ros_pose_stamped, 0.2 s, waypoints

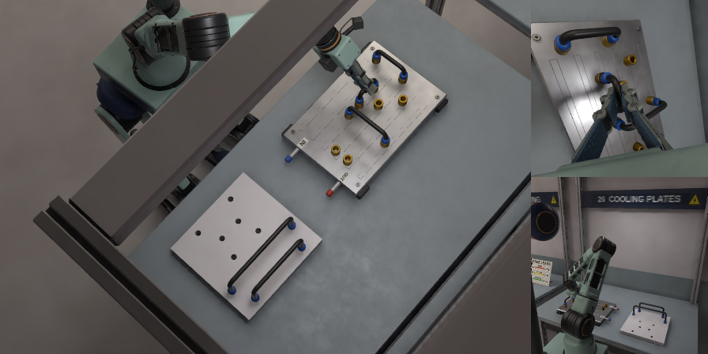R 478 279 77, 57 11 -81, 82 -6 57, 9. Base. Camera 931 -532 1982, -25 23 -94, 78 62 -6
pose: {position: {x: 0.4783, y: 0.2787, z: 0.0766}, orientation: {x: 0.683, y: 0.663, z: 0.258, w: 0.166}}
gripper: {position: 0.0093}
base: {forward: 0.0000, left: 0.0000, turn_left: 0.000}

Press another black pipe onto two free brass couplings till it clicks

pose: {position: {x: 0.4785, y: 0.2788, z: 0.0681}, orientation: {x: 0.683, y: 0.663, z: 0.257, w: 0.166}}
gripper: {position: 0.0000}
base: {forward: 0.0002, left: 0.0000, turn_left: 0.000}
